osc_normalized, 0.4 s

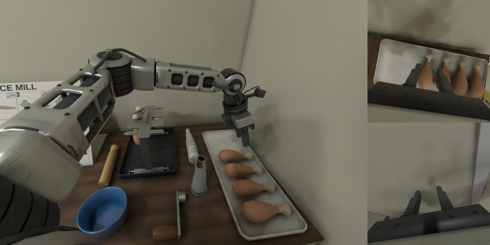R 198 -230 512, 77 -46 -43, -59 -77 -25, 40. L 549 124 102, 24 -27 -93, -75 -66 0, 40. Base. Head 36 32. Camera 113 53 412, 69 50 -53, 59 -81 0

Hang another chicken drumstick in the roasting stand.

[0.000, 0.000, 0.000, 0.000, 0.000, 0.000, 0.28, 0.086, -0.140, -0.133, -0.013, 0.004, -0.069, 0.27, 0.000, 0.000, 0.000, 0.000, 0.000]
